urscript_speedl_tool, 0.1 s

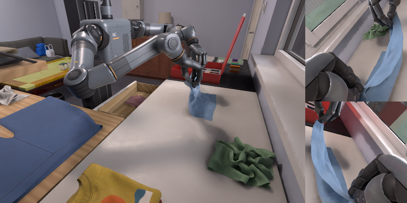R 169 278 699, 10 99 4, 94 -10 32, 0, tips 15 52 118, 24 52 123, 6 58 126, -13 50 121. L 252 273 923, 5 99 -13, -47 14 87, 0, tips 16 -51 119, 24 -56 124, 6 -58 125, -13 -52 121. Base. Camera 1199, 0 47 88, 100 0 0

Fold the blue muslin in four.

speedl(in_tool([0.033, -0.036, 0.044, 0.00, 0.00, 0.00]), a=5) # right
rq_move(255) # right
set_thumb([0.000, 0.000, 0.000]) # right
set_index([0.000, 0.000, 0.000]) # right
set_middle([0.000, 0.000, 0.000]) # right
set_ring([0.000, 0.000, 0.000]) # right
speedl(in_tool([0.029, 0.051, 0.041, 0.00, 0.00, 0.00]), a=5) # left
rq_move(255) # left
set_thumb([0.000, 0.000, 0.000]) # left
set_index([0.000, 0.000, 0.000]) # left
set_middle([0.000, 0.000, 0.000]) # left
set_ring([0.000, 0.000, 0.000]) # left
set_base([0.000, 0.000, 0.00])
